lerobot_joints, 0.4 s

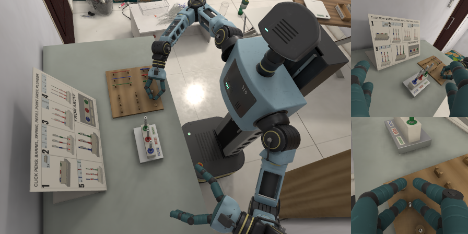R joints 19 80 -34 130 -77 38 -128, 413 -148 43, 30 73 -61, 92 -38 0, 7, tips 18 -11 131, 19 12 131, -19 12 131, -19 -12 131. L joints 21 45 37 117 -77 93 -91, 434 321 307, 61 -73 -30, -66 -68 32, 112, tips 19 66 131, 19 -66 131, -19 -66 131, -19 66 131. Torso joints 538. Base. Camera 556 362 875, -23 -41 -88, -96 27 12
{"right_j1.pos": 18.8, "right_j2.pos": 80.4, "right_j3.pos": -34.1, "right_j4.pos": 129.9, "right_j5.pos": -77.3, "right_j6.pos": 38.2, "right_j7.pos": -128.0, "right_grip.pos": 7, "right_thumb_x.pos": 18.3, "right_thumb_y.pos": -11.2, "right_thumb_z.pos": 131.2, "right_index_x.pos": 18.6, "right_index_y.pos": 12.3, "right_index_z.pos": 131.0, "right_middle_x.pos": -18.6, "right_middle_y.pos": 12.2, "right_middle_z.pos": 131.1, "right_ring_x.pos": -18.6, "right_ring_y.pos": -12.4, "right_ring_z.pos": 131.0, "left_j1.pos": 20.8, "left_j2.pos": 45.2, "left_j3.pos": 36.8, "left_j4.pos": 117.1, "left_j5.pos": -77.4, "left_j6.pos": 93.0, "left_j7.pos": -91.4, "left_grip.pos": 100, "left_thumb_x.pos": 18.6, "left_thumb_y.pos": 66.1, "left_thumb_z.pos": 131.0, "left_index_x.pos": 18.6, "left_index_y.pos": -66.1, "left_index_z.pos": 131.0, "left_middle_x.pos": -18.6, "left_middle_y.pos": -66.1, "left_middle_z.pos": 131.0, "left_ring_x.pos": -18.6, "left_ring_y.pos": 66.1, "left_ring_z.pos": 131.0, "t1.pos": 538.5, "forward.pos": 0.0, "left.pos": 0.0, "turn_left.pos": 0.0}

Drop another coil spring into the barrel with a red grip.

{"right_j1.pos": 18.8, "right_j2.pos": 80.4, "right_j3.pos": -34.1, "right_j4.pos": 129.9, "right_j5.pos": -77.4, "right_j6.pos": 38.2, "right_j7.pos": -127.9, "right_grip.pos": 0, "right_thumb_x.pos": 18.3, "right_thumb_y.pos": -4.2, "right_thumb_z.pos": 131.2, "right_index_x.pos": 18.6, "right_index_y.pos": 5.2, "right_index_z.pos": 131.0, "right_middle_x.pos": -18.6, "right_middle_y.pos": 6.1, "right_middle_z.pos": 131.1, "right_ring_x.pos": -18.6, "right_ring_y.pos": -6.5, "right_ring_z.pos": 131.0, "left_j1.pos": 20.8, "left_j2.pos": 45.2, "left_j3.pos": 36.8, "left_j4.pos": 117.1, "left_j5.pos": -77.4, "left_j6.pos": 93.1, "left_j7.pos": -91.4, "left_grip.pos": 100, "left_thumb_x.pos": 18.6, "left_thumb_y.pos": 66.1, "left_thumb_z.pos": 131.0, "left_index_x.pos": 18.6, "left_index_y.pos": -66.2, "left_index_z.pos": 131.0, "left_middle_x.pos": -18.6, "left_middle_y.pos": -66.2, "left_middle_z.pos": 131.0, "left_ring_x.pos": -18.6, "left_ring_y.pos": 66.2, "left_ring_z.pos": 131.0, "t1.pos": 538.5, "forward.pos": 0.0, "left.pos": 0.0, "turn_left.pos": 0.0}
